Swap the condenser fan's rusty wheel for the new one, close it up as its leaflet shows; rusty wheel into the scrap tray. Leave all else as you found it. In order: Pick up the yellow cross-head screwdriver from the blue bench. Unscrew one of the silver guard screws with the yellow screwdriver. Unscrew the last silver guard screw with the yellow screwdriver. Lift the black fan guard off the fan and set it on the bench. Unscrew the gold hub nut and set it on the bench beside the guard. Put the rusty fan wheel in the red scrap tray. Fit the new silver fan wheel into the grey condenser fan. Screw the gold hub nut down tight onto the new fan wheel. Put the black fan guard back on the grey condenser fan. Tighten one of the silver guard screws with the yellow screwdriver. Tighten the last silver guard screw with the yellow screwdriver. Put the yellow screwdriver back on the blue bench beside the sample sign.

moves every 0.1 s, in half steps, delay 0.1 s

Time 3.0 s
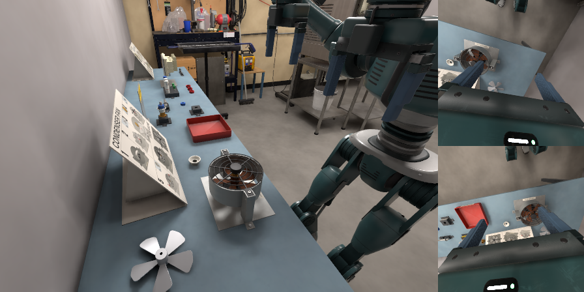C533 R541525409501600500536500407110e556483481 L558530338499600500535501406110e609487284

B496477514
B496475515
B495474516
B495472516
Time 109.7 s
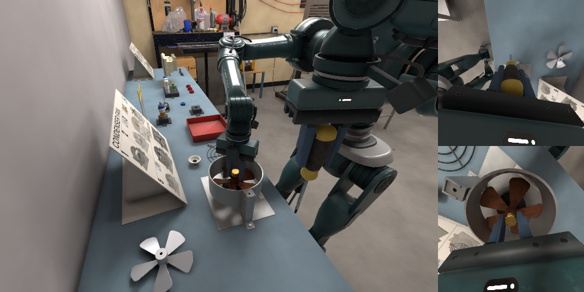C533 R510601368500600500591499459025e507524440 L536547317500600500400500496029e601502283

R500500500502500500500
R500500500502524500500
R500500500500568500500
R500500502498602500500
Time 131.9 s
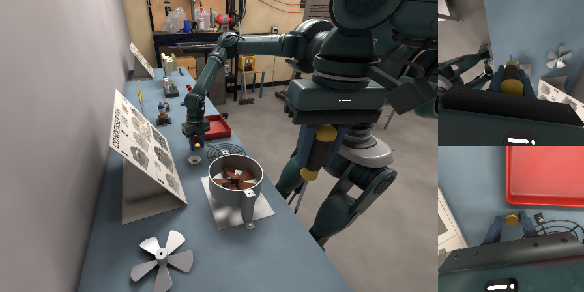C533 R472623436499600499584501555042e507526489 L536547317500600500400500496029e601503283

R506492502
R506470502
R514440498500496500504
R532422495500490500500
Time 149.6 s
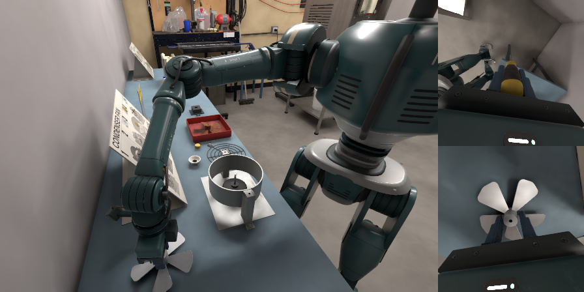C533 R464618314500600500495500600030e475530381 L582547253500600500415500447029e656503256

hold
hold
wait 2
R500474500
R502448498
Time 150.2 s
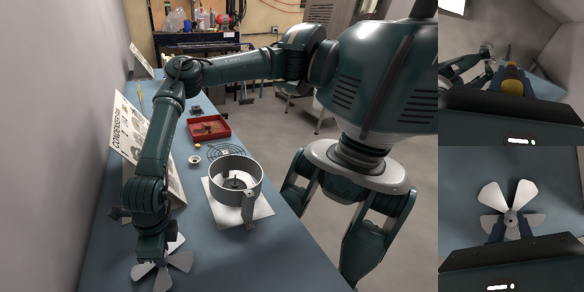C533 R464618314500600500495500600027e475530381 L582547253500600500415500447029e656503256

R516434492
R538436485e500460498 Le502500500
R565438473e506456482
R589442462e509462472
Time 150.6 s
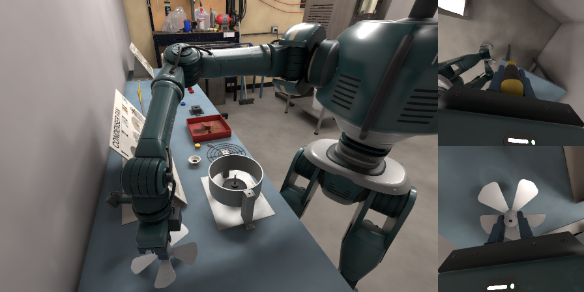C533 R469605312500600500495500600027e474524383 L582547253500600500415500447029e656503256

R603448458
R605450454
R607456456
R607458456
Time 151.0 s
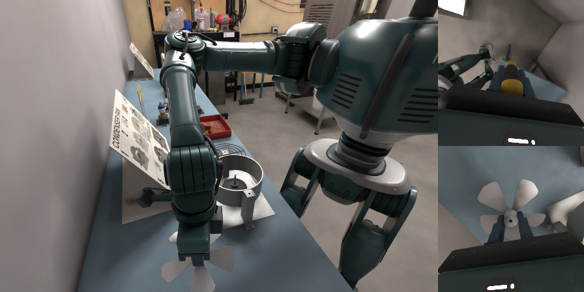C533 R490594304499600500495500600027e477517375 L582547253500600500415500447029e656503256

R607458456
R607460456
R611460456e545476435
R609462456e551476435
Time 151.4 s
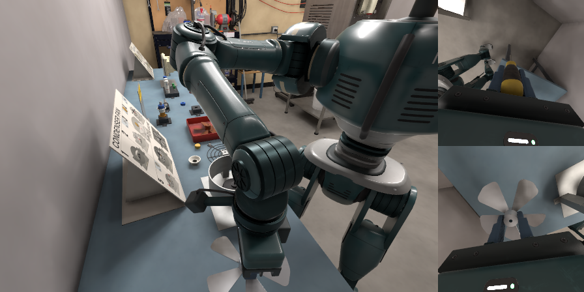C533 R513586295499600500495500600027e484512363 L582547253500600500415500447029e656503256

R609464456e555478437
R601466458
R583474466
R559480475
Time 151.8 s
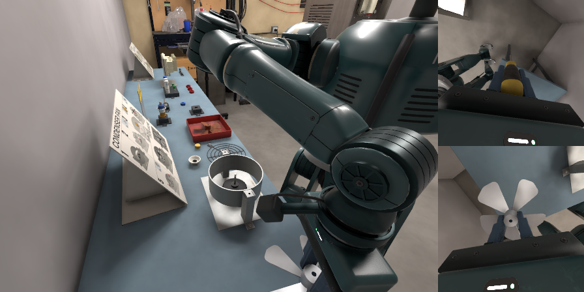C533 R535579286500600501495499600027e495508350 L582547253500600500415500447029e656503256

R530490487
R512496496
hold
hold
B499499499
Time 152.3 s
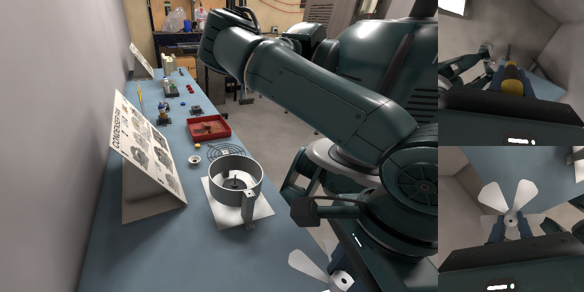C533 R541577284500600500495500600027e500507345 L582547253500600500415500447029e656503256

B497497492
B492492480
B486486465
B480480451
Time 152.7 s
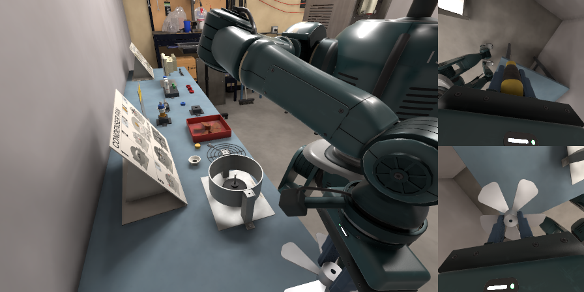C533 R537577289500600501499499600027e500507350 L578547256500600500413500450029e653503256

B475475439
B471472431
B469471426
B468471425
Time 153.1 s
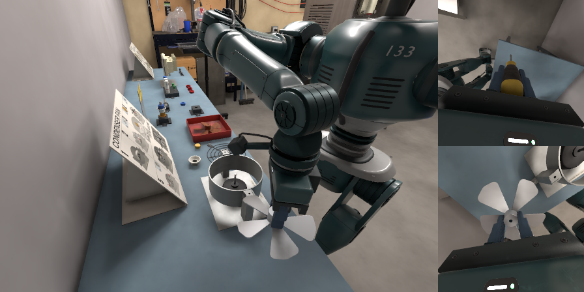C533 R523577317500600501517499599027e497507380 L556547278500600500406500467029e633503263

B469471426
B471472430
B475476439
B479480450
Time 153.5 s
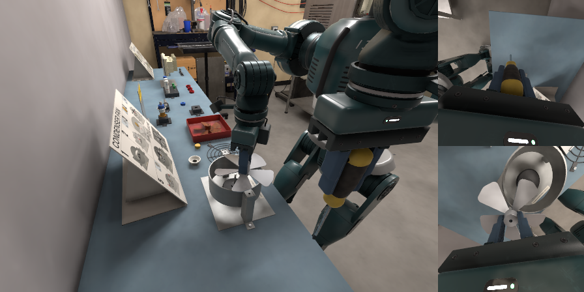C533 R513577352500600500537500593027e500507420 L537547307500600500401500487029e608503276

B485485463
B491491478
hold
hold
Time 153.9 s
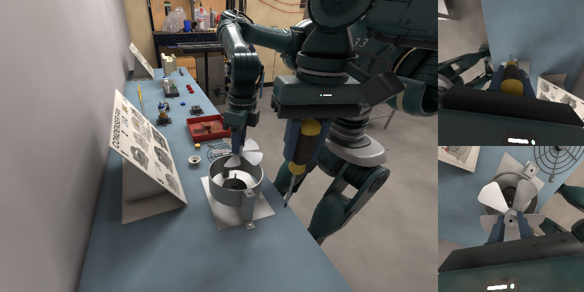C533 R511577369500600500546500589027e506507441 L531547321500600500400500497029e597503286

hold
hold
hold
hold
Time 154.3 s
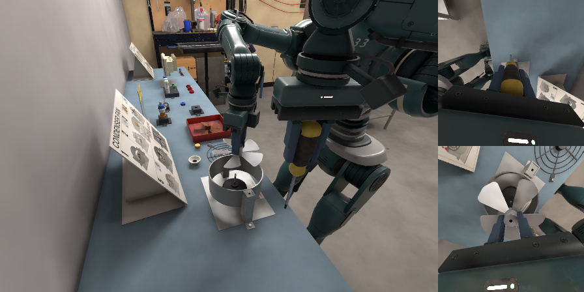C533 R511577368500600501546499589027e506507441 L531547320500600500400500496029e597503285

hold
R498522500
R496544500
R496552500
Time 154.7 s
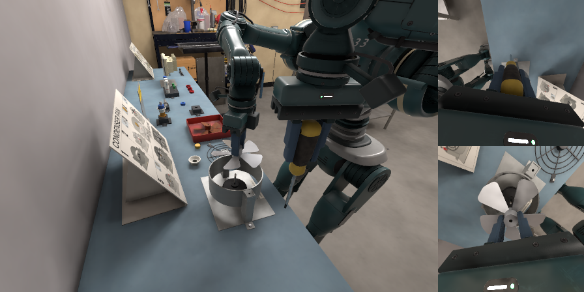C533 R510580368500600501546500589027e506508441 L531547320500600500400500496029e597503285

R498546500498500500500
R500532500
R500516500
R500506500
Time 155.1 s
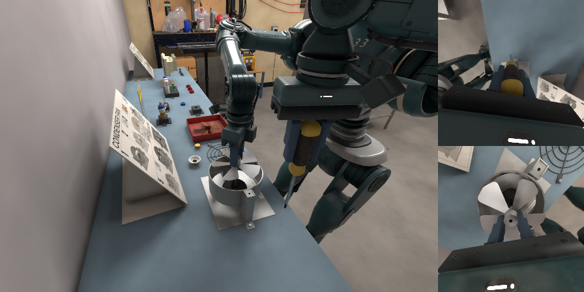C533 R510588368500600500546500589027e506513440 L531547320500600500400500496029e597503285

hold
hold
R500500500
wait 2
R502522500
R502542500
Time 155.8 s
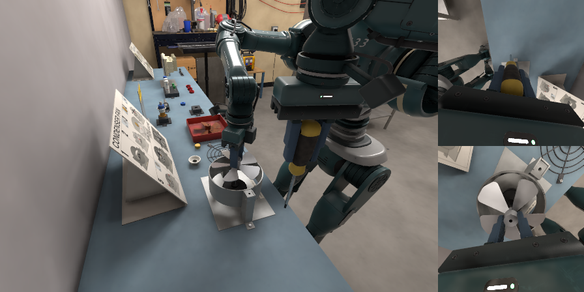C533 R510589368500600500546500589027e506513440 L531547320500600500400500496029e597503285

R502538500
R500518500
R500510500
R500512500
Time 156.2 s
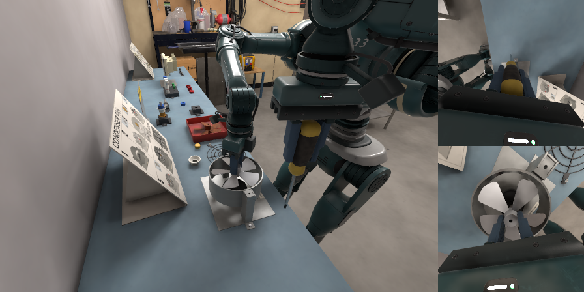C533 R510596368500600500546500589027e505517439 L531547320500600500400500496029e597503285

R500512500
R500508500
R500504500
hold
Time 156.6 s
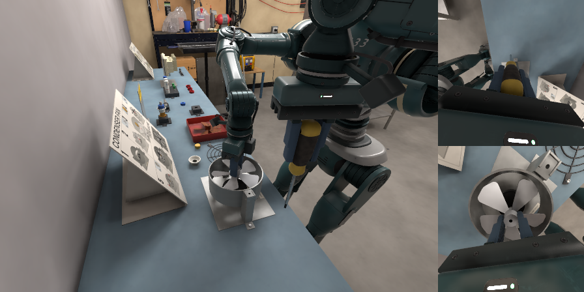C533 R510597368500600500546500589027e505518439 L531547320500600500400500496029e597503285

hold
R502500502498500502500
R502496504494500504500
R502496504492500504500
R504496504492500502500
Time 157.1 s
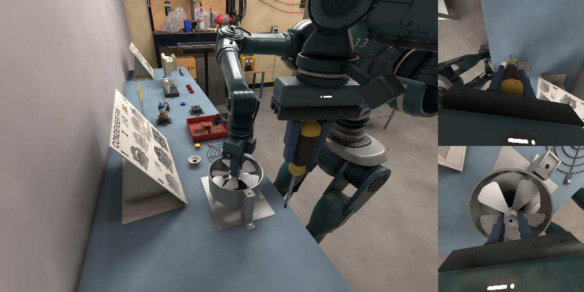C533 R510597368498600498546503589027e505517440 L531547320500600500400500496029e597503285

R504500504
R502502504498500500500
R502504502
hold
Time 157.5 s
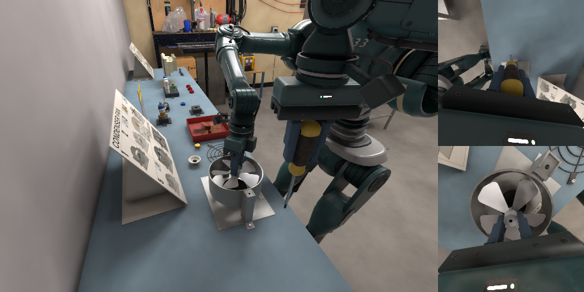C533 R510597368496600493546508589027e504517442 L531547320500600500400500496029e597503285

R500502498
R498500496
R498500496506500498500
R500500496508500496500
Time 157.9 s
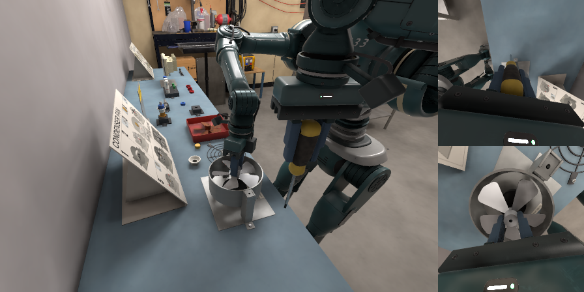C533 R510598368497600494546507589027e505517442 L531547320500600500400500496029e597503285

R500504498508500496500
R502506500506500496500
R502506500
hold
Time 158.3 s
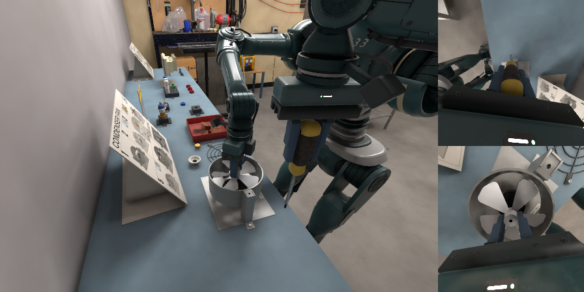C533 R510599368500600500546500589027e505519439 L531547320500600500400500496029e597503285

hold
hold
R500508500
R500518500
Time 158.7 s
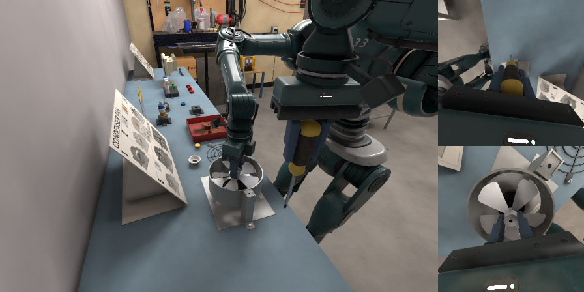C533 R510599368500600500546500589027e505519438 L531547320500600500400500496029e597503285

R500526500
R500524500
R500520500
R500516500
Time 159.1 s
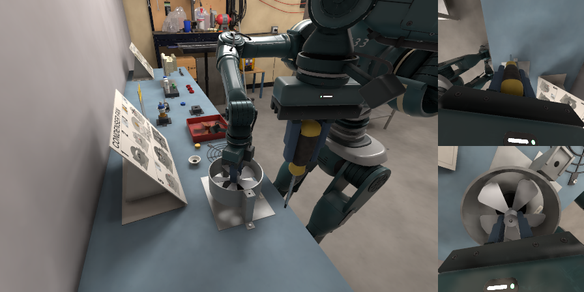C533 R510604368500600500546500589027e506522438 L531547320500600500400500496029e597503285

R500510500
R500506500
R500504500
hold
hold
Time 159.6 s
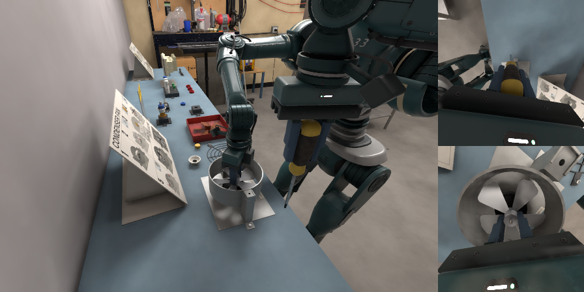C533 R510606368500600500546500589027e506523437 L531547320500600500400500496029e597503285

R500504500500500500515
hold
hold
R500500502
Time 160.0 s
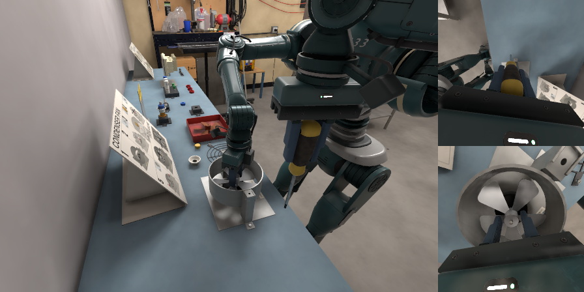C533 R510606368500600500546500589042e506523437 L531547320500600500400500496029e597503285

R500484502
R500456502
R498428500500494500500
R498408502500484500500
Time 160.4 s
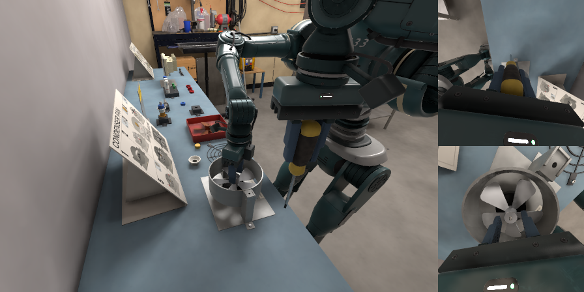C533 R510601368500600500546500589042e506521438 L531547320500600500400500496029e597503285

R490406518500458500504
R479416542502426500500
R464434569502404500500
R454454587502394498500
